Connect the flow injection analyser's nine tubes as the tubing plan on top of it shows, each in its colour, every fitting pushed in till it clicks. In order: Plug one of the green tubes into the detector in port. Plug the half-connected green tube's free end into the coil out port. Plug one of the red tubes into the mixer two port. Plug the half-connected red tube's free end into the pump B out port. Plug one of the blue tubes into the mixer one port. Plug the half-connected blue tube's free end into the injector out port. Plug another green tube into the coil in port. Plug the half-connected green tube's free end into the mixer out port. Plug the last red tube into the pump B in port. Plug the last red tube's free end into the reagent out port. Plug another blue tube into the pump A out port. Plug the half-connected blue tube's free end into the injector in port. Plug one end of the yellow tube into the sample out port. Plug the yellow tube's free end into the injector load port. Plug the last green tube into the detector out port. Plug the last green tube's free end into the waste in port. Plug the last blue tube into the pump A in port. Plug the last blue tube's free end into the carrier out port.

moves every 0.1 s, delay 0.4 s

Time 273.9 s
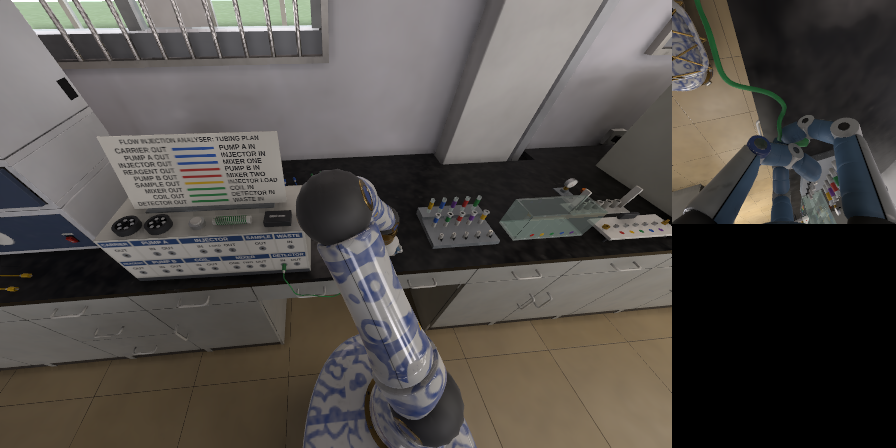C547 R541668372515595526545470584013t500528603i508500626m492500626e503553306 E495547

R462488483498491501500
R461491483499492501500
R460493484500492500500
R459496484502493500500
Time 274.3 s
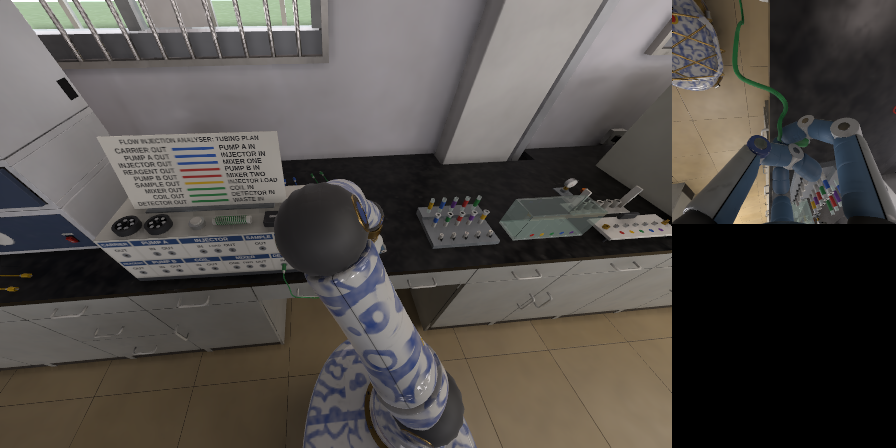C547 R527661365509597523534475591014t500529602i508500626m492500626e500548293 E495547

R458497484503493500500
R459498484503493500500
R459498485503493500500e489504475
R458498484503494500500
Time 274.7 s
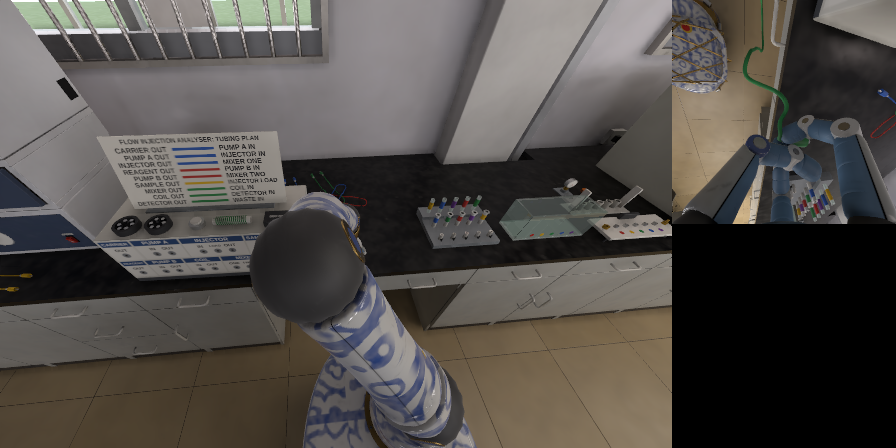C547 R508657357505597524522476595014t500529602i508500626m492500626e498546280 E495547

R457498484503494500500
R459498485503493500500
R458498487503493500500
R458499489503495500500
